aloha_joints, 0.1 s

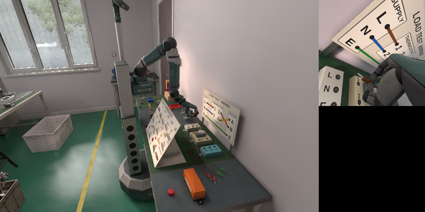R joints 51 49 131 -52 -16, 367 -366 928, 4 -31 -95, 77 -60 23, 1, tips 18 34 107, 19 54 108, 6 45 63. Torso joints 780. Base. Camera -171 -1275 1491, 26 88 -40, 95 -30 -4
[0.884, 0.856, 2.287, -0.903, -0.272, 0.01, 0.018, 0.034, 0.107, 0.019, 0.054, 0.108, 0.006, 0.045, 0.063, 0.780, 0.000, 0.000, 0.000]

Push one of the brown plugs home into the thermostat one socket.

[0.885, 0.891, 2.208, -0.927, -0.537, 0.00, 0.018, 0.039, 0.103, 0.021, 0.044, 0.102, 0.006, 0.045, 0.063, 0.780, 0.000, 0.000, 0.000]
